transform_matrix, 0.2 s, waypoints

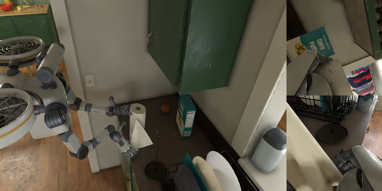R 461 -108 940, 58 10 -81, 16 -99 -1, 66, tips 15 5 125, 21 86 125, 4 86 125, -12 87 121, -27 85 109. L 524 15 1179, 37 -87 33, -93 -37 4, 90, tips 14 7 123, 20 -100 126, 3 -95 127, -13 -96 122, -29 -106 101. Camera 249 -1013 2107, 23 76 -60, 96 -29 1
right matrix: 0.801 0.155 0.578 0.461 0.121 -0.988 0.098 -0.108 0.586 -0.009 -0.810 0.940; gripper: 0.066; thumb: 0.015 0.005 0.125; index: 0.021 0.086 0.125; middle: 0.004 0.086 0.125; ring: -0.012 0.087 0.121; little: -0.027 0.085 0.109
left matrix: -0.084 -0.927 0.366 0.524 0.320 -0.373 -0.871 0.015 0.944 0.044 0.328 1.179; gripper: 0.090; thumb: 0.014 0.007 0.123; index: 0.020 -0.100 0.126; middle: 0.003 -0.095 0.127; ring: -0.013 -0.096 0.122; little: -0.029 -0.106 0.101

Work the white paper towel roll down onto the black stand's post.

right matrix: 0.802 0.155 0.578 0.461 0.121 -0.988 0.097 -0.111 0.586 -0.008 -0.811 0.940; gripper: 0.058; thumb: 0.015 0.009 0.125; index: 0.021 0.081 0.125; middle: 0.004 0.081 0.125; ring: -0.012 0.082 0.121; little: -0.027 0.080 0.109
left matrix: -0.083 -0.926 0.367 0.524 0.322 -0.374 -0.870 0.015 0.943 0.046 0.330 1.180; gripper: 0.075; thumb: 0.016 -0.014 0.125; index: 0.020 -0.092 0.128; middle: 0.004 -0.082 0.126; ring: -0.012 -0.091 0.122
